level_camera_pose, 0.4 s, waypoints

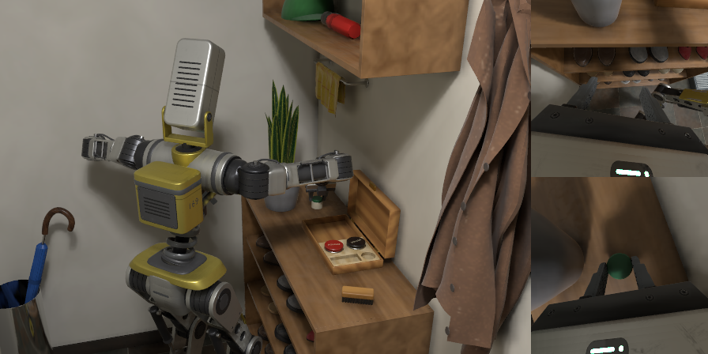R 191 1008 2034, -5 87 50, 99 0 11, 42. L -203 959 1962, 64 76 2, -1 4 -100, 75. Base. Camera 1054, 0 41 91, 100 1 0
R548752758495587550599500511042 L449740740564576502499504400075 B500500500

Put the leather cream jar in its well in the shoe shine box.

R550738750503586550600500495032
